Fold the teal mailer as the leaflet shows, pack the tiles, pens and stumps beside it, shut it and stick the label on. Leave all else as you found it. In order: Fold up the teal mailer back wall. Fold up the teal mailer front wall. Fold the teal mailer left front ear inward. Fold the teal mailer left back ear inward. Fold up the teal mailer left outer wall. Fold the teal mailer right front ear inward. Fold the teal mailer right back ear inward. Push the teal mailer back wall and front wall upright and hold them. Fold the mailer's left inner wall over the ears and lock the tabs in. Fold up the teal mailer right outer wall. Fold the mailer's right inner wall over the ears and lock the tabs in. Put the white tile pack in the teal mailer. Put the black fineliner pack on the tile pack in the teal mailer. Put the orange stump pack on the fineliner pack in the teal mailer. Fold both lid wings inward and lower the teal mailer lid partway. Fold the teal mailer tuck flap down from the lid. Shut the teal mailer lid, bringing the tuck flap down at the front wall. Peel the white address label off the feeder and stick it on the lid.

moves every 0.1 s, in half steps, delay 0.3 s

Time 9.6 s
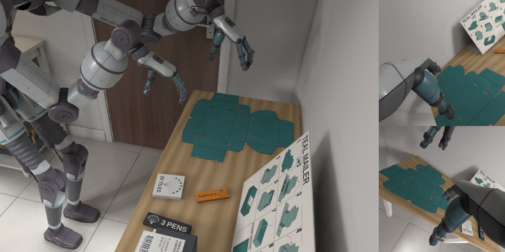C537 R475650496501600499596499473119t521486652i530630654m506630655e371675514 L534627519500600500414500550119t521513652i530370654m506370654e453630611

L501500494
L502500496 B500501501
L502502496
hold
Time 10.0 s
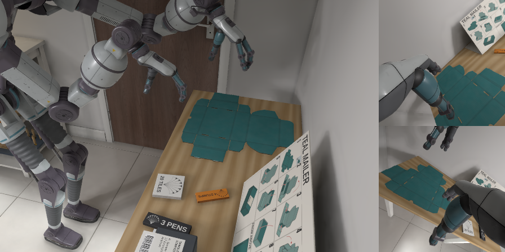C537 R475650498501600499596499474119t521486652i530630654m506630655e370675515 L534627520500600500414500551119t521513652i530370654m506370654e453630611

hold
hold
hold
E488501
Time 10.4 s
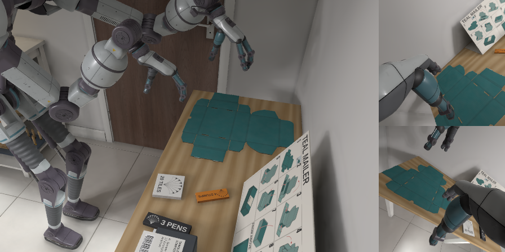C537 R475650498501600500596499474119t521486652i530630654m506630655e371675515 L535627519500600500414500551119t521513652i530370654m506370654e453630611

E464504
E430508
E396512
E369515
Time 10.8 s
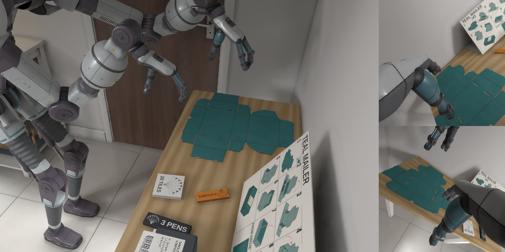C537 R475650498501600500596499474119t521486652i530630654m506630655e371675515 L534627520500600500414500551119t521513652i530370654m506370654e453630611

E352516
E348517
E355516
E376514
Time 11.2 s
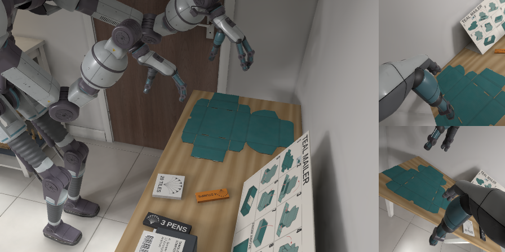C537 R475650498501600500596499474119t521486652i530630654m506630655e371675515 L534627520500600500414500551119t521513652i530370654m506370654e453630611

E406510
E443506
hold
hold
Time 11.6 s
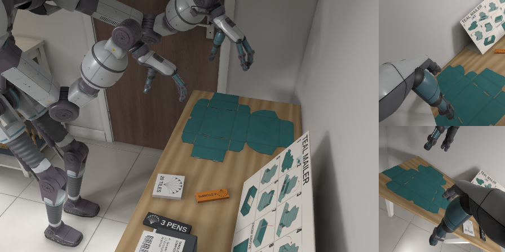C537 R475650498501600500596499474119t521486652i530630654m506630655e371675515 L534627519500600500414500551119t521513652i530370654m506370654e453630611

hold
hold
hold
hold
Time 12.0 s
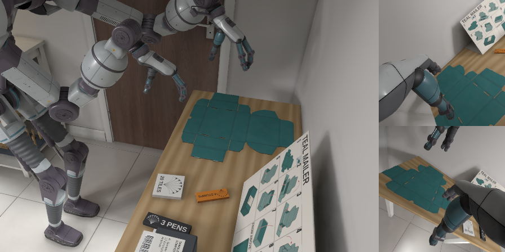C537 R475650498501600500596499474119t521486652i530630654m506630655e371675515 L534627520500600500414500551119t521513652i530370654m506370654e453630611

R515504495501504502500t500501501i500499501m500498500e515502474 L507510508499498496500t500499500i500501500m500502500
R534508488503508503500t500505501i500495501m500495500e532504448 L514520519497496490500t500495501i500505501m500505500
R559516475504512505500t500508501i500492501m500492500e556500416 L527538534493494483500t500492501i500508501m500508500
R582520468507516508500t500511501i500491500m500490500e573492396 L537552545490492476500t500490501i500510501m500510500
R597524462507520510500t500512501i500495499m500489500e582480385 L544564555487490471500t500490500i500510500m500511500
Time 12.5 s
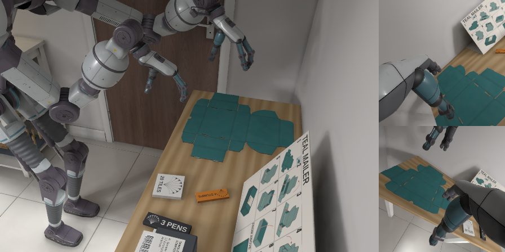C537 R478650497500600500596500471119t521488652i530627655m506628654e374676510 L536629521503600499413503549119t522512652i530373654m506372654e451631613

R603524460509522508500i500497498m500489500e582470387 L547568559486488469500t500490500i500510500m500511500
R603524460509524508500i500496499m500489500e580462392 L548570561486488469500t500489500i500510500m500511500
R602524458509524510500t500501498i500493499m500489500e577452397 L546572561488486466500t500489500i500510500m500511500
R596526458509526510500t500504499i500491500m500489500e571446405 L548572561487486466500t500489500i500511500m500511500
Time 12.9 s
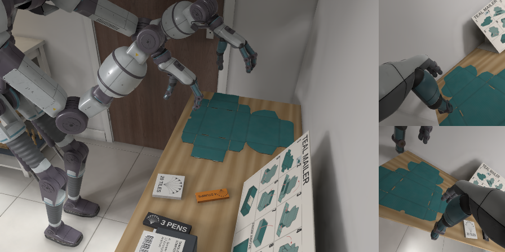C537 R496655490493600505591509459093t522502655i530616655m506615654e390672488 L545640531521597492412523542092t522499653i530386655m506385654e440641624

R586532461509528510500t500508500i500490500m500495500e564444415 L548574561488488466500t499500500i500499500m500501500
R574536463512530511500t500510500i500489500m500495500e554446431 L548574561487488466500t500494500i500503500m500502500
R567536465512532513500t500511500i500496500m500496500e551446447 L547572559487488466500t499500500i500501500m500502500
R562536464512534513500i500496500e549444456 L546568555488488468500t500496500m500505500
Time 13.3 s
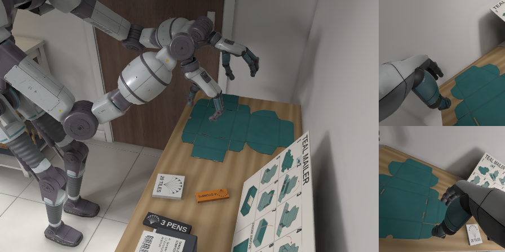C537 R515661482486598513580519443077t522507653i530606655m506602655e405661469 L556654543544589486417546532070t521487653i530397655m506397654e427651630

R560538463512534513500t500504500i500495500m500497500e548440460 L541564550489488470500t500496500i500504500m500505500
R558534463512532511500t500499500i500499500m500499500e546436465 L530550537491490478500t501491499i500506499m500502499
R553532467510530512500t500501500i500499500e543440483 L520536523495494485500t501500500i500500499m500501500
R540526475507524508500i500501500e534456500 L512516511t500501500i500501500
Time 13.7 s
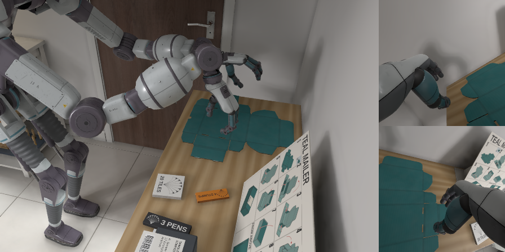C537 R528668474481595526562532429061t522517653i530599655m506598655e416648459 L566667555563576483427565520065t521485653i530399655m506400655e415662626

R527518487506516505500e521474508 L504510505499498496500t500502500
R513508496 Lm500501500
hold
hold
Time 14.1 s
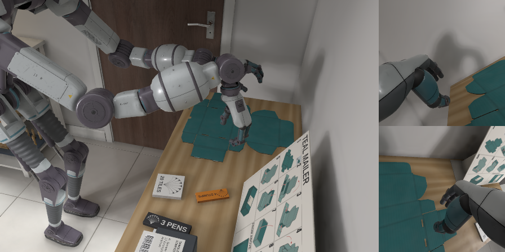C537 R537673469479592534547540422060t522517653i530598655m506598655e423639457 L569672558568571483431570517061t522483653i530401654m506401654e412666621

R500500500
hold
hold
L500498500
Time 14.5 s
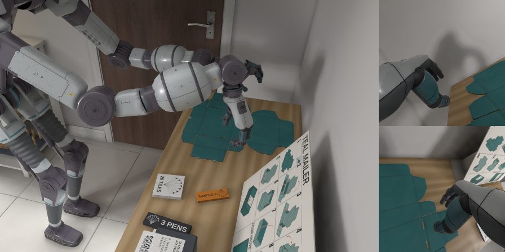C537 R538673469480591535546541421060t522518653i530598655m506598655e424638457 L569672558569571483431571517060t522482653i530402655m506402654e412667620

hold
L502498499
hold
hold
hold
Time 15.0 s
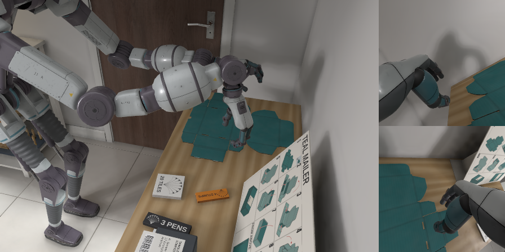C537 R538673469480591535546541421060t522518653i530598655m506598655e424638457 L569672558569571483431571517060t522482653i530402655m506402654e412667620

R499506498 L500506500
R499516496500502500500 L500516500
R498534494 L498534499
R498548494 L498546499
R495554497 L496554499
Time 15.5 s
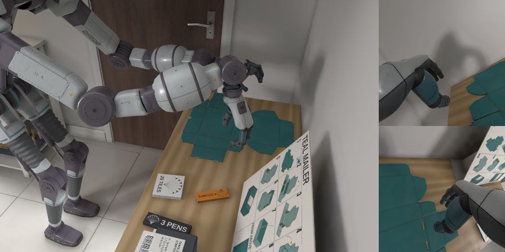C537 R538674469480591535546541421060t522518653i530598655m506598655e424638457 L570672558569571483431571517060t522482653i530402655m506402654e412667620

R494550500 L494550500
R490536503 L490538503
R487524504 L485522505
R479512506 L477510507
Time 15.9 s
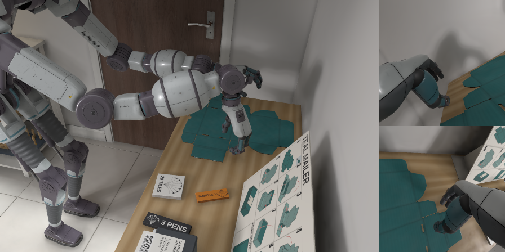C537 R537684468480591536545541421060t522518653i530598655m506598655e422642458 L569682557569571483431571517060t522482653i530402655m506402654e409671616

R473508506 L469508508t499503501
R467506508i500501500 L466506511t499505501
R465506509e479520479 L463504509
R465506509e481514466 L462504512t499508501
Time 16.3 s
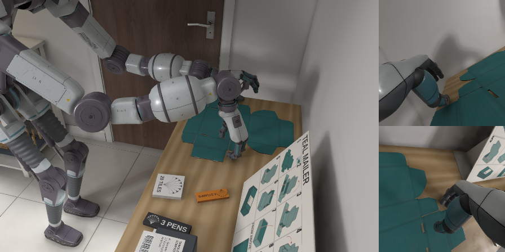C537 R534688469481592535546540421060t522518653i530597655m506598655e418646458 L565685559569570483431571516056t522478653i530402655m506402654e404673617

R465504509501500504500i500502500e481510460 L459504510t499510501
R463504507e481510460 L459506510t499510500
R465504509i500503501e483506459 L460506512t499511500
R467504508e483502459 L464506511t499512500
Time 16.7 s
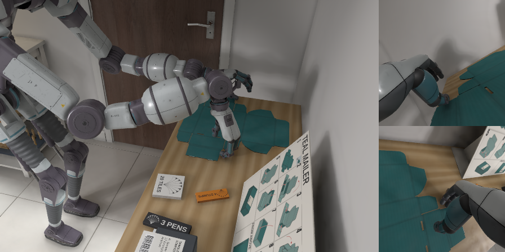C537 R527688471481592535546539420060t522518653i530597654m506598655e413650452 L558685561569571483431571516055t522477653i530402655m506402654e397675620

R469504508e486498460 L466508511t499512500
R475506506i499502500e490498468 L475508508t499512500
R485506505t500502500i499499500m500498500e495496476 L483506505t500504500i500502500m500502500
R494498502t500505500i499494500m500495500e503490482 L494498502t500497500i500505500m500505500
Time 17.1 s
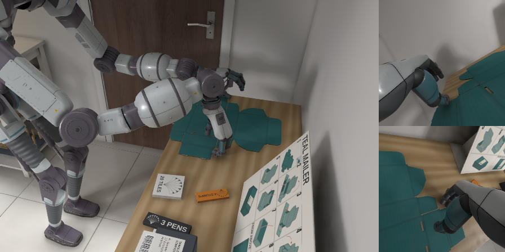C537 R520688472481592535546540420060t522518653i530598655m506598655e409651443 L550685563569570483431571516056t521479653i530402655m506402654e390676623

R500488500t500508500i500491500m500491500e510482484 L502490499t500493500i500509500m500508500
R504486499t500511500i500489500m500489500e510484491 L504486499t500490500i500510500m500510500e513484523
Rt500511500i500494500m500489500 Lt500490500i500511500m500511500e516474539
Rt500509500i500494500m500495500 Lt500499500i500503500m500501500e519470547
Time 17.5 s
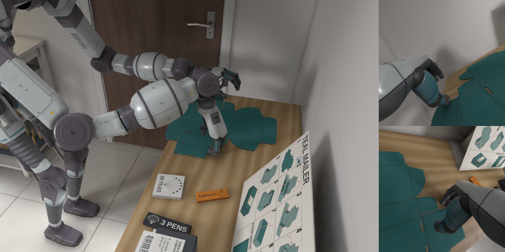C537 R517687473480592535545540421054t522520653i530595655m506595655e409650439 L547685564569571483431571516052t521478653i530405655m506405654e388676625

Rt500503500i500495500m500497500 Lt501491498i500508498m500503499e521468548
Rt500501499i500497499 Lt500501500i500502500m500502500e523464547
Rt500507498i500494498m500496499 L502500501502500499500t500498500m500504500e525462547
Rt500501500i500498500m500499500 Lt500498500i500502500m500501500e527460546
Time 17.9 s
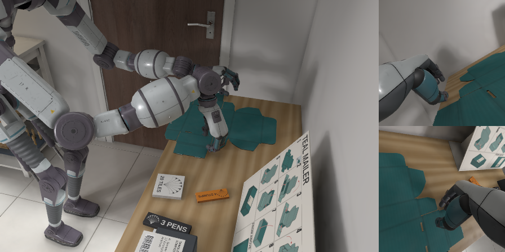C537 R518686473480591535545541421032t522532654i530585655m506584655e410648439 L547683564569571483431571516034t521469653i530415655m506414654e392671633

Rt500505499i500496499m500498499 Lt501485497i500510498m500504499e529456547
R500494500t500508498i500495499m500498499 L498494501t500500501i500501500m500502500e528456544
R506468498t500498500i500502500m500501500e514472477 L493480496499500498500t499503501i500498500m500500501e516466533
R510444497e527446458 L478470490i500495501m500500501e498486520
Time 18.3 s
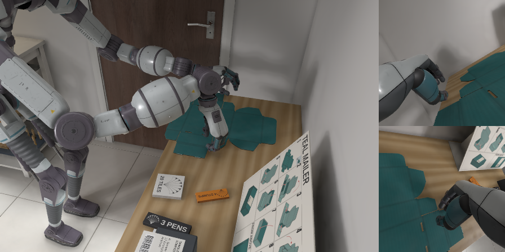C537 R518686473480591535545541421024t522536652i530580654m506581654e410648438 L547684564569571484431571517028t522466653i530418655m506417654e396665640

R511424495501502502500e531438459 L451474484498500494500e463512507
R506426494506504505500t500497501i500502501e528450477 L423490480497500490500e428534497
R503440495513508509500e522462483 L401506476496500487500
R501458491518512511500e516466485 L392506475495500485500
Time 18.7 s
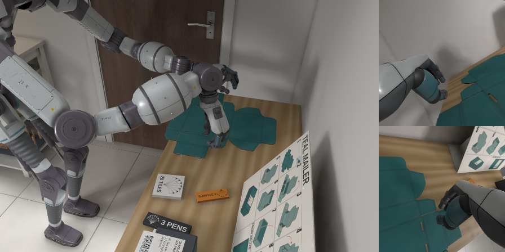C537 R519678473480591535545541421026t522535652i530581654m506582654e414640432 L544679563570570484432572516025t521465653i530420654m506418655e397659647

R498482488524516516500e512472484 L385514475497500484500
R498492486527518519500e508472479 L385514475497500484500
R495498485529518520500e506470471 L385516473498500486500
R496498487529518518500e503468468 L387512472496500487500
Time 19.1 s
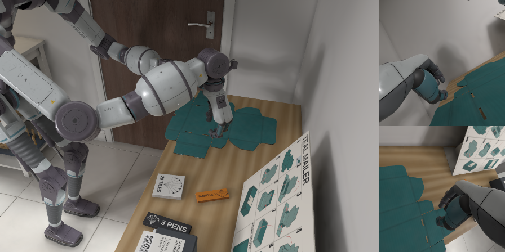C537 R519667472477586545537551422029t522533653i530582655m506582654e418633429 L524679558576563482439578514026t521465653i530419654m506419655e374670642

R496496489526518517500e501468470 L394510474495500485500e345542397
R495498489526518517500e500472473 L397514477498500486500e363520423
R495500489526518517500e498476473 L397516477498500488500e400492483
R494500487527518519500e497482478 L396514475498500486500e432472531
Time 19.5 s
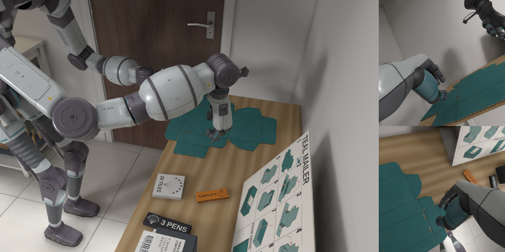C537 R519666470474573563521568430028t522533653i530582655m506582654e418628425 L504680553581555480446583513026t521465653i530419654m506419655e352678632

R495500489527518519500e495498489 L394514476495500485500
R495500489529518518500e494504494 L396514474495500485500
R493502490529520518500e492500488 L417520475496500489500
R492500488529520518500e491502490 L449528476499502490500
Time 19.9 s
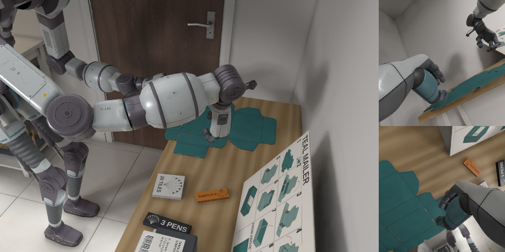C537 R517664468475554580500583444028t522533653i530582655m506582654e418623419 L480683547587546480456589511026t521465653i530419654m506419655e327676629

R494500487529520518500e491512497 L492538480
R493502490529518520500 L526546484499500498500
R493502492529518518500 L539542490
R493500492526518517500 L531530492500500500500
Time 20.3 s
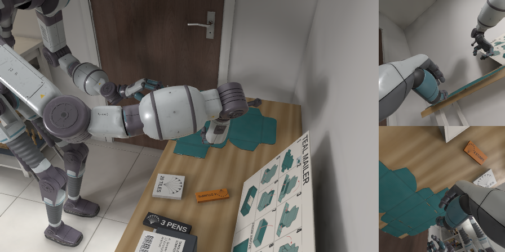C537 R516663467482533592483591464028t522533653i530582655m506582654e416625418 L465686542590538478463593509026t521465653i530419654m506419655e326673635

R494500494521514514500 L516516497
R494500495516510510500
R496500499508506506500
L500500500
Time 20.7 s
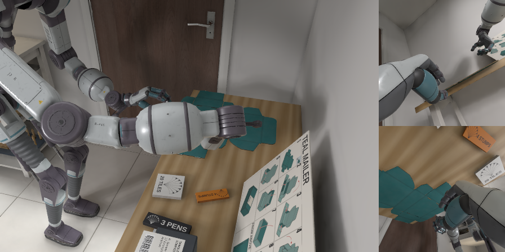C537 R515663466490515598469593483028t522533653i530582655m506582654e414628418 L472693541590537478464593509026t521465653i530419654m506419655e332675632

R500500500
hold
hold
hold
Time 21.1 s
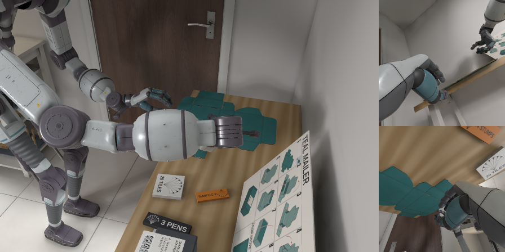C537 R515662465495507600463593491028t522533653i530582655m506582654e413630418 L472694540590537478464593509026t521465653i530419654m506419655e333676632

hold
L498500501
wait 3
L510502497
L522504495500502500500
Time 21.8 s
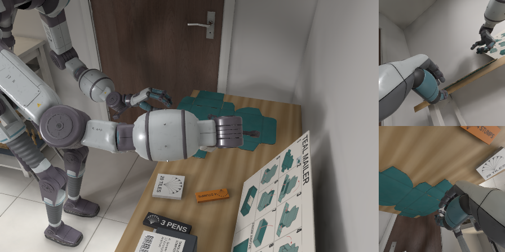C537 R515662465495507600463593491028t522533653i530582655m506582654e413630418 L472694540590537478464593509026t521465653i530419654m506419655e333676632

L537504493
L550506491500502500500t500499500i500501500m500502500
L551506489500502500500t500498500m500501500e540514481
L547506490t501490498i500506499m500503499e535512483
L533504492t500498500i500502500m500501500e524508489
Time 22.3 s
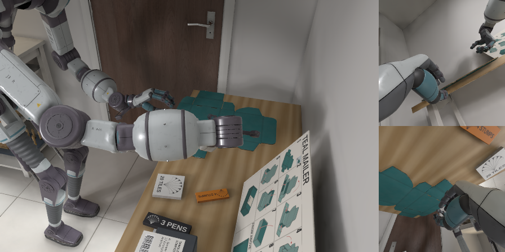C537 R515662465495508600463593491028t522533653i530582655m506582654e413630418 L476695540590537478464593509026t521465653i530419654m506419655e337677632

L520500496500502500500t500496499i500503499m500503499e515506493
Lt501490497i500506498m500505498e504502499
Lt500502501i500499501m499500500
L500500500t500499500i500501500m500501500
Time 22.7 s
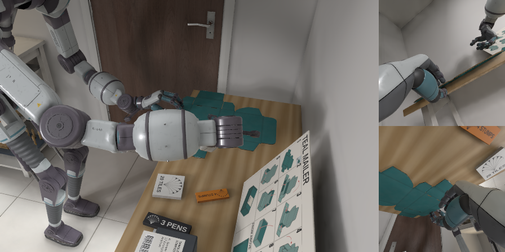C537 R515662465495507600463593491028t522533653i530582655m506582654e413630418 L486696537590537477464593510017t522460652i530423654m506421654e345679628

R500500500 Lt499507502i500496501m500499501
Lt499500501i500501501m500503501
Lt500499501i500502501m500503501
Lt500497500i500504500m500504500
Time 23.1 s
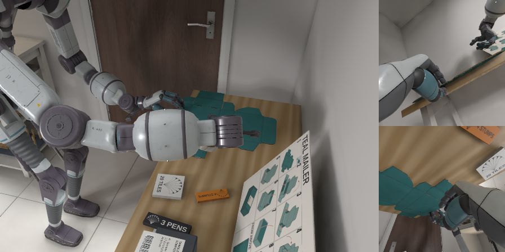C537 R515662465495508600463593491028t522533653i530582655m506582654e413630418 L486696537590537476464593510013t522458652i530425654m506424654e345679628

Lt500496500i500506500m500505500
Lt500496500i500505500m500501500
L500500500i501500500
Lt500496500i500499499
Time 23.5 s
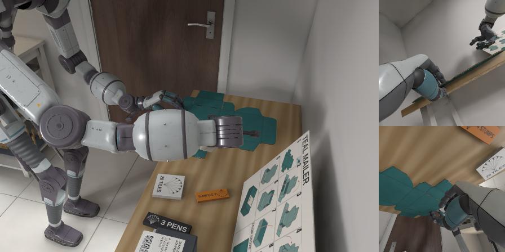C537 R515662465495507600463593491028t522533653i530582655m506582654e413630418 L486696537590537476464593510010t522457653i530426655m506427655e345679628

hold
Lt500496501
Lt500496500
Lt500497499i500502500m500502499
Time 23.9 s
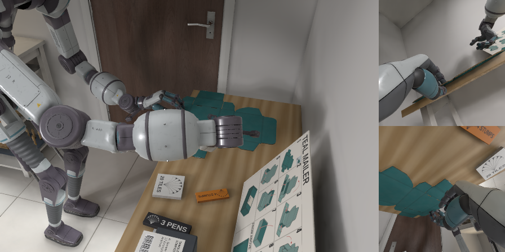C537 R515662465495507600463593491028t522533653i530582655m506582654e413630418 L486696537590537476464593510006t522454653i530427655m506427655e345679628

Lt501488495i500509498m500506498
Lt502479491i500515494m501509496
Lt503477490i500516494m501510496
Lt502477490i499516493
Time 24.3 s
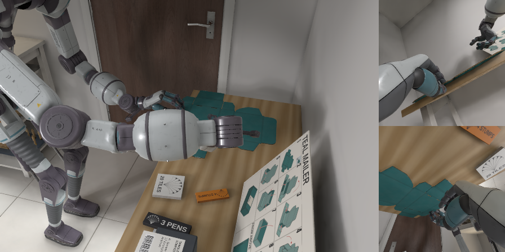C537 R515662465495507600463593491028t522533653i530582655m506582654e413630418 L486696537590537476464593510003t522450653i530427655m506427655e345679628

hold
Lm500510496
hold
hold
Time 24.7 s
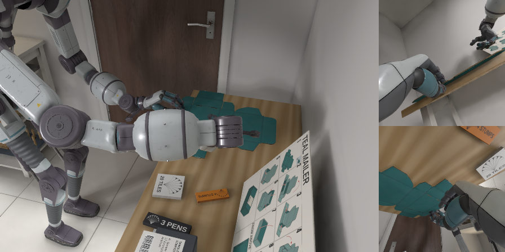C537 R515662465495507600463593491028t522533653i530582655m506582654e413630418 L487695537590537476465593510000t522448652i529429654m506429654e345679628

hold
L496498501
L490492503
L483480505
L479468506
L475456508
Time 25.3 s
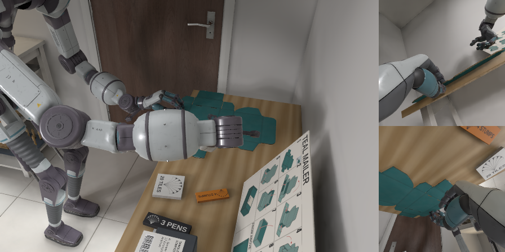C537 R515662465495507600463593491028t522533653i530582655m506582654e413630418 L486695537590537476465593510000t521448652i529430654m506429654e344679629

R500502500 L475446508
R500510500 L475438506
R498522501 L476436505e452498486
R498540501502500499500 L476436505e450500480
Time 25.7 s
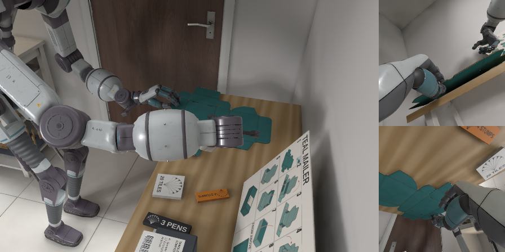C537 R515662465495507600463593491028t522533653i530582655m506582654e413630418 L481686539590537476464593510000t521448652i529430654m506429654e338678630

R496554499502502499500 L477434507e454500481
R496562499 L475434508e456498480
R496558501 L475434506t503480492e454498474
R498544501499502498500 L476438505498500501500e457500469
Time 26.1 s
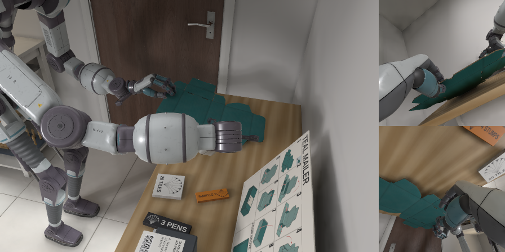C537 R514670465495507600464593492028t522533653i530582655m506582654e413632420 L476673540590537476464593510000t521447652i529430654m506429654e328677627

R498532501 L479444506e461500468
R498516501 L485456505e471500475
R500504500 L490468501
L494486502
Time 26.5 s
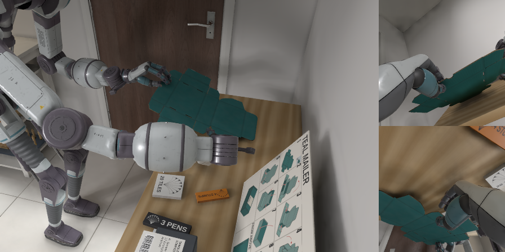C537 R514679465496507600464593493028t522533653i530582655m506582654e412635421 L471660541589538476463593510000t521447652i529430654m506429654e319678620

hold
hold
L502500499
R501500502
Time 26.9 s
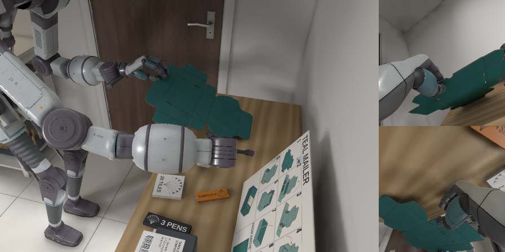C537 R514680465496507600464593492028t522533653i530582655m506582654e412635422 L469656542589538476464593510000t521447652i529430654m506429654e316677618

R499500511501500502500
R497502524
R494504542501502504500
R494504554502502506500t500502500i500498500m500499500
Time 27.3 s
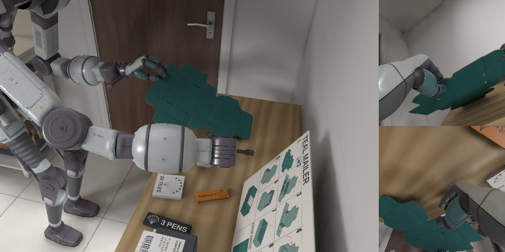C537 R514680466496507600464593492028t522533653i530582655m506582654e412635422 L470656542590537476464593510000t521447652i529430654m506429654e316677618

R494500561m499500500
R496500562501500504500t501510498i500494498m500498499
R499498557t500502500i500498500m500498500
R502494554t500505499i500496499
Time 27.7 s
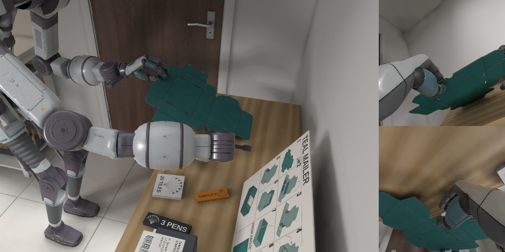C537 R513681476497506600461592494026t522535653i530581655m506582654e411639425 L470656542590537476464593510000t521447652i529430654m506429655e316677618

R502494547t499497501i500502501m500501501e501506510 Lt503481492i500516494m501510495
R501496544t499500500i501500500m500501500
R500498534t499497501i500502501m500499501
R501498523m500498500
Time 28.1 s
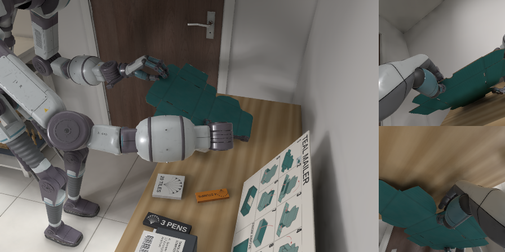C537 R513680487497505600460591494019t522539652i530577654m506580654e411641429 L470656542590537476464593510000t521447652i529430654m506429654e316678618

R501498510
hold
R500500500
Rt500504500i500495500m500497500
